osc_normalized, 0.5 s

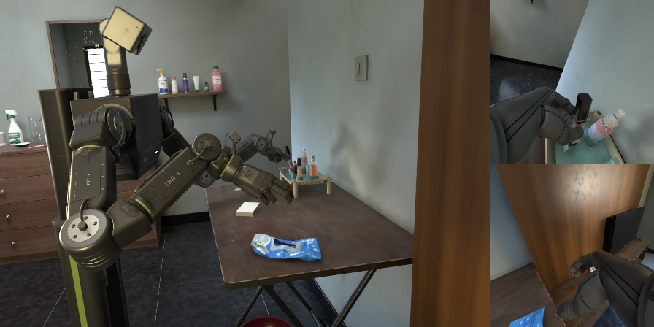R 497 -252 982, 50 50 -71, 71 -71 0, 56, tips 13 5 104, 20 74 105, 5 73 105, -8 34 55, -18 33 50. L 574 594 885, 86 5 -50, 18 -96 21, 12, tips 13 -25 105, 20 -50 106, 6 -50 105, -8 -35 48, -18 -34 43. Base. Camera 472 -1096 1252, -6 97 -22, 100 4 -6

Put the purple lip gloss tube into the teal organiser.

[0.000, 0.000, 0.000, 0.000, 0.000, 0.000, -0.39, 0.000, 0.000, 0.000, 0.000, 0.000, 0.000, 0.000, 0.000, 0.000, 0.000, 0.000, 0.000, 0.000, 0.000, 0.000, 0.001, -0.004, -0.043, 0.001, -0.002, 0.005, 1.00, 0.007, -0.004, -0.003, 0.000, 0.000, 0.000, 0.000, 0.000, 0.000, 0.000, -0.006, -0.007, -0.004, -0.009, -0.007, 0.000, 0.000, 0.000]
